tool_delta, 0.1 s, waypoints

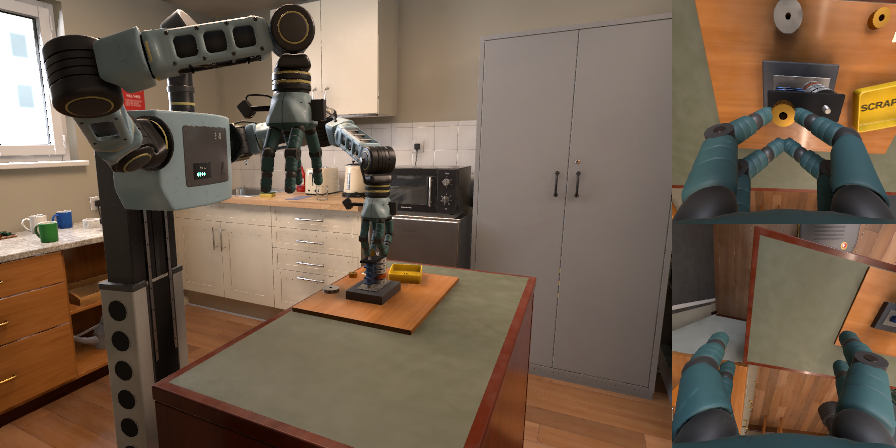R -67 54 701, 0 100 0, 27 0 96, 112, tips 19 -66 131, 19 66 131, -19 66 131, -19 -66 131. L 99 256 1059, 0 100 0, 44 0 90, 16, tips 18 15 130, 19 -17 131, -19 -5 127, -19 5 127. Base. Camera 1253, 0 18 98, 100 1 0

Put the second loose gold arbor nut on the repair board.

R500500500500500500500 L510458492500500537486t500480491i500533482m500520488r500479488 B500501500
